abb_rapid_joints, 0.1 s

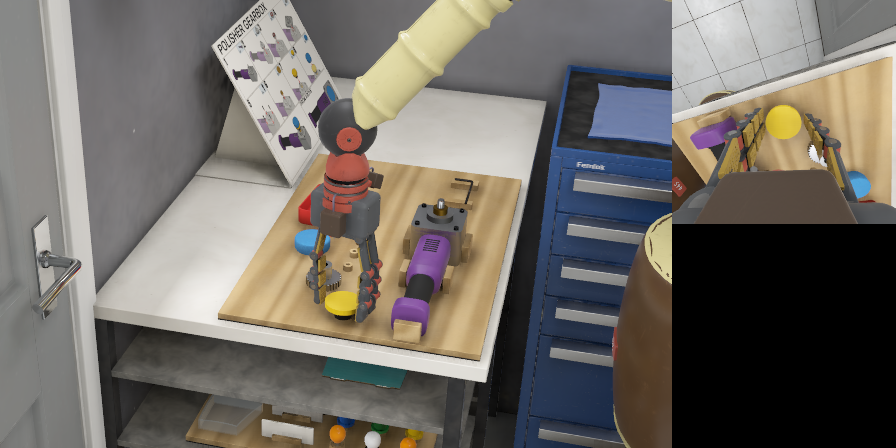R joints -13 25 29 85 0 41 -59, 623 142 44, 0 0 -100, 95 -30 0, 64. Torso joints 257. Base. Camera 385 1549 943, 15 -87 -48, -98 -19 2
MoveAbsJ [-13.3,25.0,29.1,84.6,0.1,41.2,-59.1], vmax, fine, tool0;
g_MoveTo 64.5;
Set_torso [256.9];
Set_base [0.0,0.0,0.0];

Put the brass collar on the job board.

MoveAbsJ [-13.3,24.7,29.1,84.7,0.1,41.2,-59.2], vmax, fine, tool0;
